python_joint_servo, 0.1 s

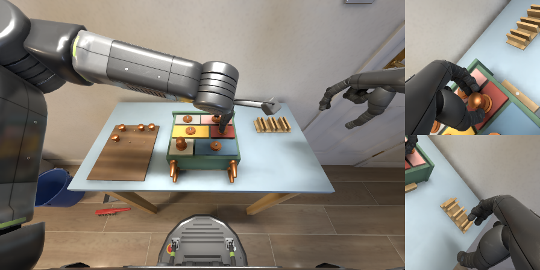R joints 147 88 -107 123 98 -81 19, 381 -344 230, 0 0 -100, 94 33 0, 55, tips 15 12 125, 24 81 125, 6 82 125, -10 40 66, -22 39 59. L joints 120 13 -100 113 71 -73 89, 429 -70 137, 0 -1 -100, -95 30 0, 30, tips 15 -24 125, 24 -69 125, 7 -69 125, -10 -40 66, -21 -39 59. Torso joints 213. Base. Head 0 46. Camera 132 -1 470, 60 0 -80, 0 -100 0
right.servo_j([2.559, 1.535, -1.862, 2.153, 1.719, -1.419, 0.326])
right.gripper.move(0.055)
right.move_thumb(0.015, 0.012, 0.125)
right.move_index(0.024, 0.081, 0.125)
right.move_middle(0.006, 0.082, 0.125)
right.move_ring(-0.010, 0.040, 0.066)
right.move_little(-0.022, 0.039, 0.059)
left.servo_j([2.087, 0.221, -1.737, 1.964, 1.238, -1.277, 1.546])
left.gripper.move(0.030)
left.move_thumb(0.015, -0.024, 0.125)
left.move_index(0.024, -0.069, 0.125)
left.move_middle(0.007, -0.069, 0.125)
left.move_ring(-0.010, -0.040, 0.066)
left.move_little(-0.021, -0.039, 0.059)
torso.move(0.213)
base.move(0.000, 0.000, 0.000)
head.move(0.001, 0.800)

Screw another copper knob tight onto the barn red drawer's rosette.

right.servo_j([2.563, 1.534, -1.858, 2.152, 1.722, -1.423, 0.327])
right.move_thumb(0.015, 0.011, 0.125)
right.move_little(-0.021, 0.039, 0.059)
left.servo_j([2.130, 0.046, -1.750, 1.844, 1.358, -1.569, 1.997])
left.move_thumb(0.015, -0.025, 0.125)
left.move_index(0.024, -0.068, 0.125)
left.move_ring(-0.010, -0.040, 0.065)
left.move_little(-0.021, -0.040, 0.059)
torso.move(0.211)
